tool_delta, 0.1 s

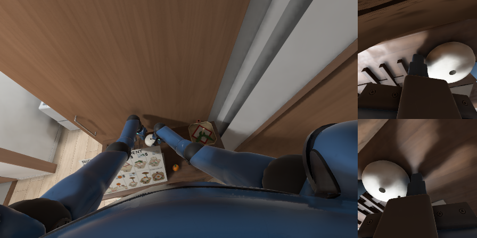R -142 936 376, -12 99 3, 96 13 -23, 0. L -273 936 407, 6 99 -10, 97 -8 -23, 0. Base. Camera 956, 0 85 52, 100 0 0

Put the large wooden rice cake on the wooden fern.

R499496503500500500501 L499504502500500500500 B500500500
